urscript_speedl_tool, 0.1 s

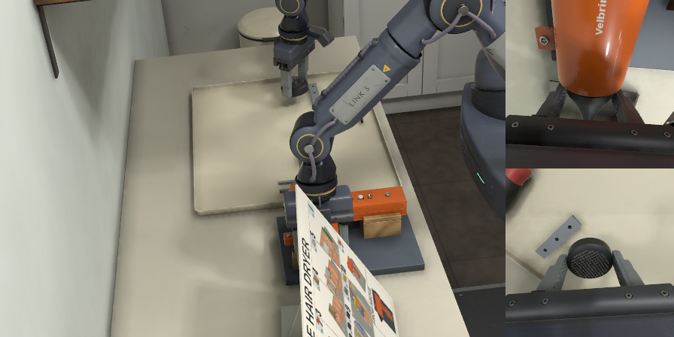R 12 991 1712, -4 100 2, -53 0 -85, 63. L 35 974 1092, 2 98 -18, 100 0 7, 63. Base. Camera 1810, -5 58 81, 100 9 0

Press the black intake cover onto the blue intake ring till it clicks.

speedl(in_tool([0.105, 0.130, -0.029, -0.06, 0.57, 0.35]), a=5) # right
rq_move(133) # right
speedl(in_tool([0.000, 0.000, 0.000, 0.00, 0.00, 0.00]), a=5) # left
rq_move(134) # left
set_base([0.000, 0.000, 0.00])
